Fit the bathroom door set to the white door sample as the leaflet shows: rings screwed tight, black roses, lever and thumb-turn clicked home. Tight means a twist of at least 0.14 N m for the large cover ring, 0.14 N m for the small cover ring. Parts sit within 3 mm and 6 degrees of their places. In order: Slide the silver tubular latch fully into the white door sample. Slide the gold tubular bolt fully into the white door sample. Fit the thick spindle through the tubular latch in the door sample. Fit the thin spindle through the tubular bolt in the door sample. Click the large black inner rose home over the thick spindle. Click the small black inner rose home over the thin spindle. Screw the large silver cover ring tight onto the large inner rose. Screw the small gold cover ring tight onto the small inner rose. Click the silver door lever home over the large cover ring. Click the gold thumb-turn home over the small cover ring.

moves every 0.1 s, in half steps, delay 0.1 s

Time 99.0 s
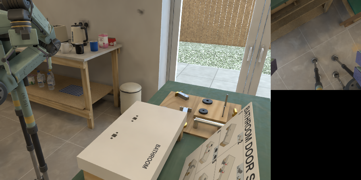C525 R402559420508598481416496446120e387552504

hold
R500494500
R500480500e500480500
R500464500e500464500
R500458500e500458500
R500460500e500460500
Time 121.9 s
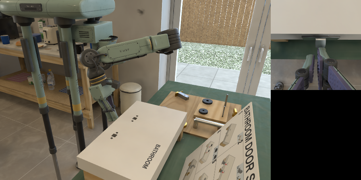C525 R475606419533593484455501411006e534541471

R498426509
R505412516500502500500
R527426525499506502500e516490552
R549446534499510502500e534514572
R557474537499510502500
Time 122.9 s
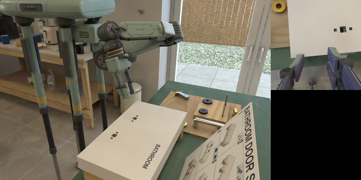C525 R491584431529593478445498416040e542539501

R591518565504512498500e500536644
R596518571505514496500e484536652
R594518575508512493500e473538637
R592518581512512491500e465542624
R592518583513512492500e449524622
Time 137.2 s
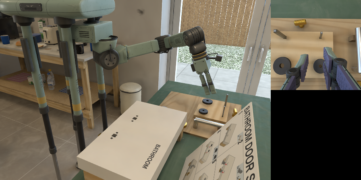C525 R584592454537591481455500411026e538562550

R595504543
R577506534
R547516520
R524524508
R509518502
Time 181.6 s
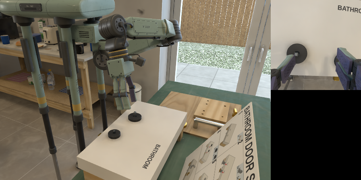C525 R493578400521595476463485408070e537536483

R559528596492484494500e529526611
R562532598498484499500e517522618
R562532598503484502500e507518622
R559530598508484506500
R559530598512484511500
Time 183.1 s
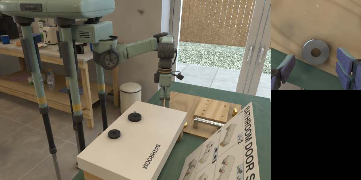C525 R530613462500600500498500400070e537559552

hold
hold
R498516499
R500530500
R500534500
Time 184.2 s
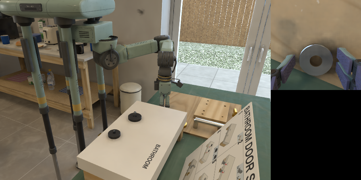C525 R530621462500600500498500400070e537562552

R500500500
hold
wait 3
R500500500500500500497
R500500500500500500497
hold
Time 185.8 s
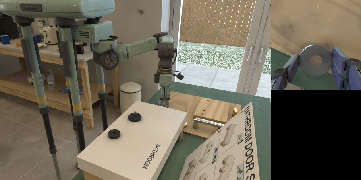C525 R530606462501600500498500400055e536555552

R484416471491494486500
R479442462486492482500
R477466458483490480500
R477480458483490480500
R476484455484490481500
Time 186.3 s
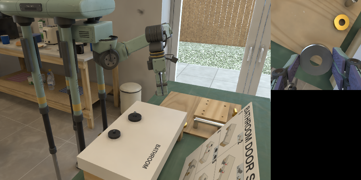C525 R525592452518598488505487401055e536544547

R467482441480488483500
R457478423478486486500e522480424
R448472412480482493500e530490393
R443472406486480505500e522484379
R441472404495480516500e518496364
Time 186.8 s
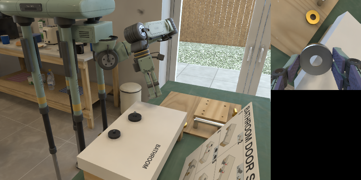C525 R514586434530592476516471406055e540538530

R439472405505480524500e508496362
R442476410519480531500e493490365
R448484422527482535500
R461508441525486531500
R474532461516492522500
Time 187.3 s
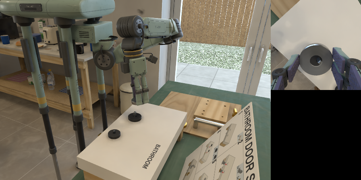C525 R498581409506600496540494409055e539536489

R487542480509496512500
R495538494502498504500
R498524499
hold
hold
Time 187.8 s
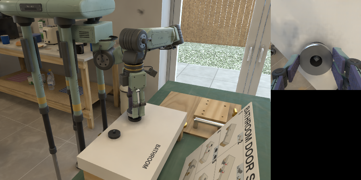C525 R496589406501600500542500409055e539540485

hold
R500508500
R501516498
R501516498
R500514500
R500512500
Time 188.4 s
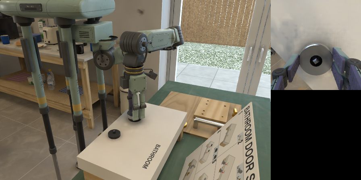C525 R496592406500600500542500409055e540541485

R500512500502508501500
R500508500502546501500
R500504500499586502497e509536492
R500504500500604500500
R500504500500610500500
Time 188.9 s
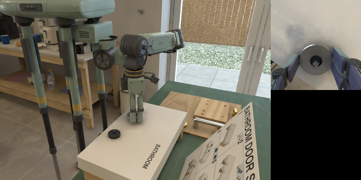C525 R496594406500600500509500400055e541545484

R500504500500612500500e502510497
R500502500500610500500
R500502500502610501500e500500500
R500502500502608501500e497492500
R500502500500608500500
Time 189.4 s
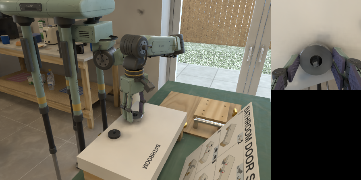C525 R496594406500600500414500450055e541548483

R500502500500610500500e500500500
R500502500500612500500e499494502
R499502502500610500500
R500502500500610500500e500500500
R500502500500608500500
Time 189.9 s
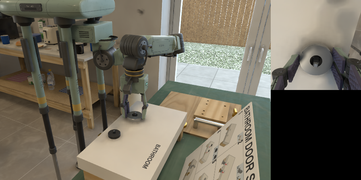C525 R496594406500600500409500540055e542549482

R499502502500610500500e499496502
R500502500501610498500e499492502
R500502500501608498500
R500502500500608500500e498498499
R500502500502608501500
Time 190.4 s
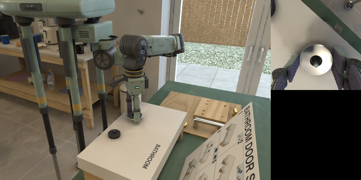C525 R496594406501600500499500600055e541549483

R500502500500608500500e501506498
R500502500500608500500e499492504
R500502500500608500500
R500500500501610498500e500500500
R500500500500610500500e499494502
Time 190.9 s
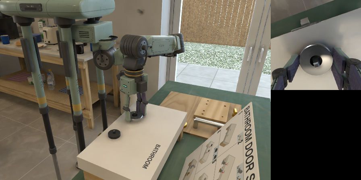C525 R496594406500600499578500562055e542549483

R500500500500610500500
R500500500501602498500
R500500500501562498500
R500500500500524500500
hold
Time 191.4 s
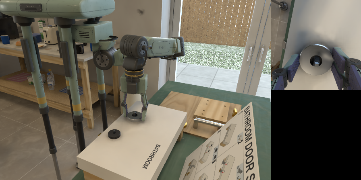C525 R496594406500600500597500478055e542552482

hold
R500500500500500500508
hold
hold
hold
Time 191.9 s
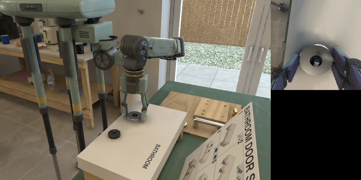C525 R496594406500600500597500475062e542552482

R500500500500492500500
R500500500500454500500
R500500500500412500500
R500500500500394500500
R500500500500392500500
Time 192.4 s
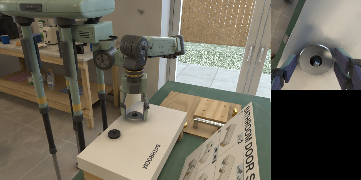C525 R496594406500600500598500520063e541548483

R500500500500392500500
R502500501500392500500
R502500501500392500500
R500500500500392500500e496484505
R500500500498394499500e498492503
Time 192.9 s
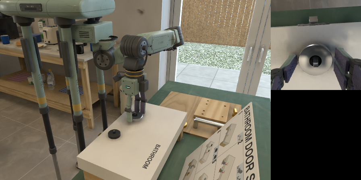C525 R496594406500600500532500595063e539540485

R498500499500392500500e500498500
R500500500500392500500e500500500
R500500500500392500500e501506498
R500500500500392500500e502504501
R500500500498390499500e499494502
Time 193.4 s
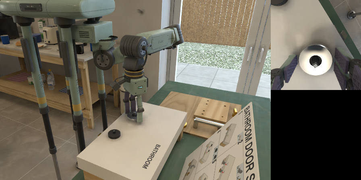C525 R496594406500600501435500576063e539540485

R500500500498392499500e502502501
R500500500500392500500
R500500500500390500500e500502497
R500500500500390500500e502502501
R500500500499390502500e502510497
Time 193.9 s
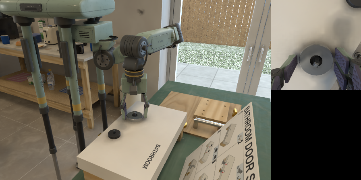C525 R496594406501600500400501494063e539539485

R500500500500392500500e500500500
R500500500500392500500e500500500
R500500500500392500500e500500500
R500500500500390500500e499494502
R500500500500390500500e500500500
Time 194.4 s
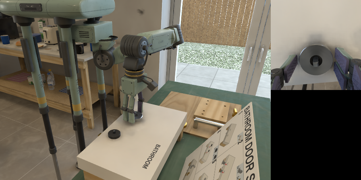C525 R496594406500600500464500407063e539539485

R500500500500390500500
R500500500500398500500e491476506
R500498500500436500500
R500500500
hold
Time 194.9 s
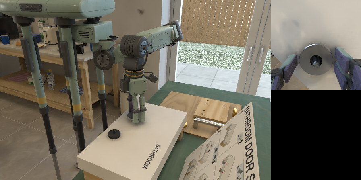C525 R496594406500600500541500409063e538536486

R500500500500500500490
hold
R500500500
hold
R500500500500500500496
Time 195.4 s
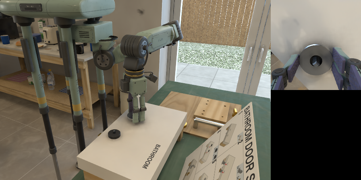C525 R496594406500600500542500409056e538536486

hold
R500500500500508500500
R500500500500546500500
R500500500500588500500
R500500500500606500500
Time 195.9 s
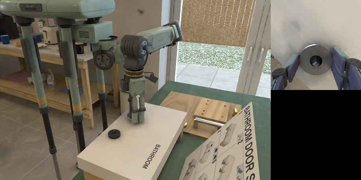C525 R496594406500600500520500402055e539539486

R500500500500610500500e513542490
R500500500500608500500
R500500500500610500500
R500500500500608500500
R500500500500608500500e501508498
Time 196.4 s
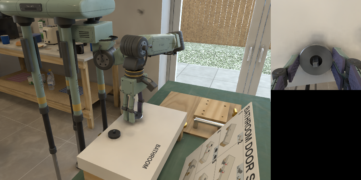C525 R496594406500600500433500426055e541547483

R500500500500606500500
R500500500500608500500e501508496
R500500500500610500500e499492502
R500500500500610500500
R500500500500610500500e498498499
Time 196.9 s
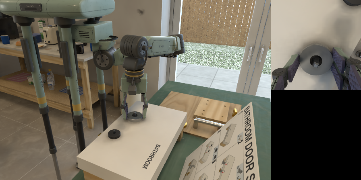C525 R496594406500600500405500530055e542549483

R500500500500608500500e497492500
R500500500500608500500
R500500500501610498500e500498500
R500500500501608498500e498494499
R500500500500608500500e502504501
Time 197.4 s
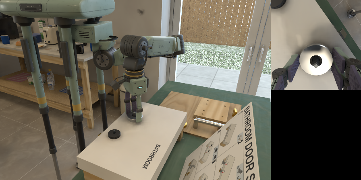C525 R496594406500600500467500595055e541549483

R500500500500608500500e499496502
R500500500500608500500
R500498500500612500500e500500500
R500498500500610500500e499492502
R500498500500610500500
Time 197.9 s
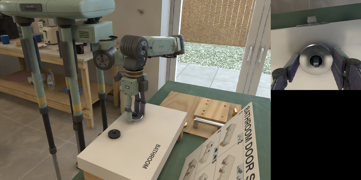C525 R496594406500600500564500576055e542549483

R500498500501610498500e498496499
R500498500500610500500e497494498
R500498500500602500500
R500498500500562500500
R500498500500522500500
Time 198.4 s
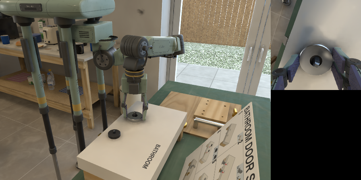C525 R496594406500600500599500485055e542551482

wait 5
R500496500
hold
hold
R500496500500500500510
R500496500500500500508
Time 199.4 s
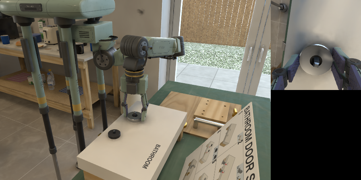C525 R496594406500600500597500476055e542551482

hold
hold
R500502500500476500500
R500500500500436500500
R500500500500408500500
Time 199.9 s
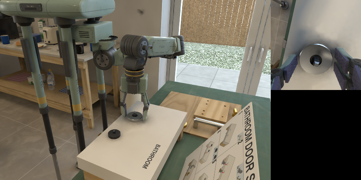C525 R496594406500600500600500498063e542549483

R500500500500398500500
R500500500500398500500
R499500502500398500500
R500500500500396500500
R502500501500398500500e495484504
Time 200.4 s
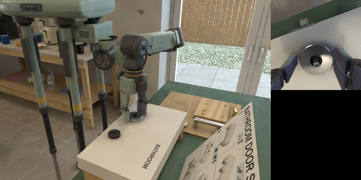C525 R496594406500600500566500575063e540542484

R500498500500400500500e499494504
R500500500498398499500
R500500500498420499500e499494502
R500500500500464500500
hold
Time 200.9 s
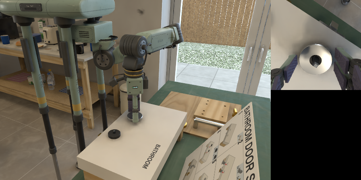C525 R496594406501600500489500599063e539538486

R500500500500500500500
R500500500500500500489
R500500500
hold
hold
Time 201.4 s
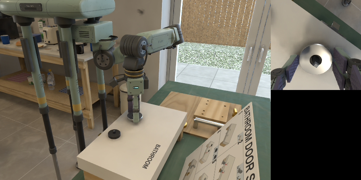C525 R496594406501600500488500599056e539539485

hold
hold
R500500500500500500495
R500502500
R500504500500520500500
R500504500500558500500
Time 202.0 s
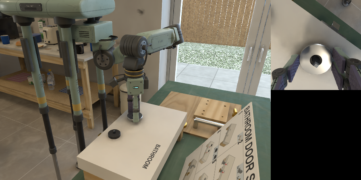C525 R496594406501600500490500599055e539539485

R500504500500582500500
R500504500502590501500
R500504500502592501500
R500504500500592500500
R500504500500592500500
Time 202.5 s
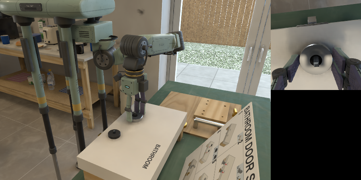C525 R496594406500600500563500578055e541546483

R500502500500590500500e503512500
R500502500500582500500e499492504
R500502500500570500500
R500502500500552500500
R500502500500538500500
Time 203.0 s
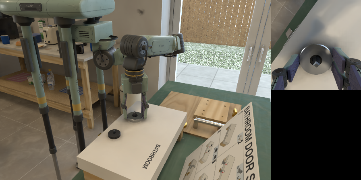C525 R496594406500600500599500512055e542549483

R500502500500526500500
hold
hold
R500502500500502500510
R500500500
